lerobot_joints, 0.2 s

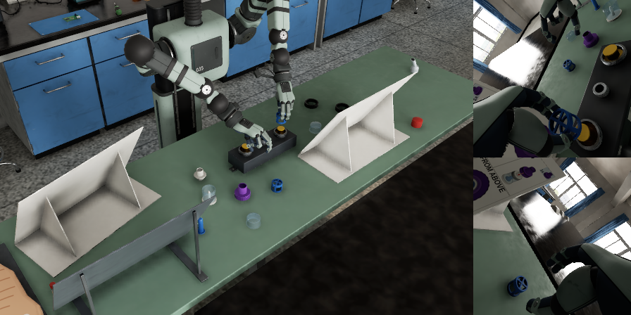R joints 133 31 35 118 15 27 -39, 557 -112 136, 30 12 -95, 88 35 33, 51, tips 12 8 105, 20 71 105, 5 71 105, -8 34 55. L joints 153 8 22 127 8 8 -16, 461 81 140, 1 -1 -100, -90 44 -1, 31, tips 13 -18 104, 20 -62 106, 5 -61 105, -9 -36 47. Torso joints 668. Base. Camera 1472 -967 1097, -60 50 -62, 64 77 0
{"right_j1.pos": 132.6, "right_j2.pos": 31.5, "right_j3.pos": 34.5, "right_j4.pos": 117.8, "right_j5.pos": 15.2, "right_j6.pos": 27.2, "right_j7.pos": -38.7, "right_grip.pos": 63, "right_thumb_x.pos": 12.2, "right_thumb_y.pos": 7.5, "right_thumb_z.pos": 104.9, "right_index_x.pos": 19.9, "right_index_y.pos": 71.2, "right_index_z.pos": 105.3, "right_middle_x.pos": 5.2, "right_middle_y.pos": 70.9, "right_middle_z.pos": 105.3, "right_ring_x.pos": -8.5, "right_ring_y.pos": 34.1, "right_ring_z.pos": 55.1, "left_j1.pos": 152.7, "left_j2.pos": 8.2, "left_j3.pos": 22.2, "left_j4.pos": 127.1, "left_j5.pos": 7.7, "left_j6.pos": 8.0, "left_j7.pos": -16.4, "left_grip.pos": 39, "left_thumb_x.pos": 13.2, "left_thumb_y.pos": -17.5, "left_thumb_z.pos": 104.3, "left_index_x.pos": 20.2, "left_index_y.pos": -61.9, "left_index_z.pos": 105.6, "left_middle_x.pos": 4.8, "left_middle_y.pos": -61.0, "left_middle_z.pos": 105.0, "left_ring_x.pos": -8.6, "left_ring_y.pos": -36.3, "left_ring_z.pos": 46.6, "t1.pos": 668.0, "forward.pos": 0.0, "left.pos": 0.0, "turn_left.pos": 0.0}

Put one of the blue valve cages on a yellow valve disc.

{"right_j1.pos": 132.7, "right_j2.pos": 31.4, "right_j3.pos": 34.6, "right_j4.pos": 117.7, "right_j5.pos": 15.2, "right_j6.pos": 27.1, "right_j7.pos": -38.7, "right_grip.pos": 63, "right_thumb_x.pos": 12.2, "right_thumb_y.pos": 7.4, "right_thumb_z.pos": 104.9, "right_index_x.pos": 19.8, "right_index_y.pos": 70.5, "right_index_z.pos": 106.0, "right_middle_x.pos": 5.1, "right_middle_y.pos": 71.1, "right_middle_z.pos": 105.3, "right_ring_x.pos": -8.5, "right_ring_y.pos": 33.9, "right_ring_z.pos": 54.8, "left_j1.pos": 151.4, "left_j2.pos": 8.2, "left_j3.pos": 21.8, "left_j4.pos": 127.5, "left_j5.pos": 7.5, "left_j6.pos": 9.7, "left_j7.pos": -16.9, "left_grip.pos": 20, "left_thumb_x.pos": 14.3, "left_thumb_y.pos": -26.4, "left_thumb_z.pos": 102.6, "left_index_x.pos": 18.6, "left_index_y.pos": -55.1, "left_index_z.pos": 104.5, "left_middle_x.pos": 4.8, "left_middle_y.pos": -58.3, "left_middle_z.pos": 104.3, "left_ring_x.pos": -8.6, "left_ring_y.pos": -36.3, "left_ring_z.pos": 46.5, "t1.pos": 667.9, "forward.pos": -0.2, "left.pos": 0.1, "turn_left.pos": 0.0}
